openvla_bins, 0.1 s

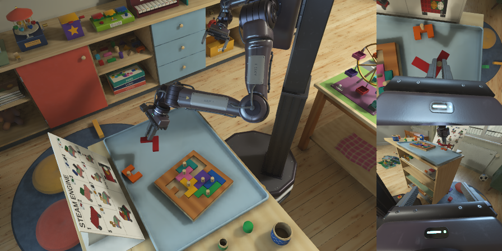R 138 -443 1626, -37 86 -36, -93 -37 8, 110. L -164 43 1229, -41 79 46, -51 -61 60, 12. Base. Camera 1036, -5 -67 -74

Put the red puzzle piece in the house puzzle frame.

128 128 128 128 128 128 255 141 132 123 130 138 139 1 128 128 128
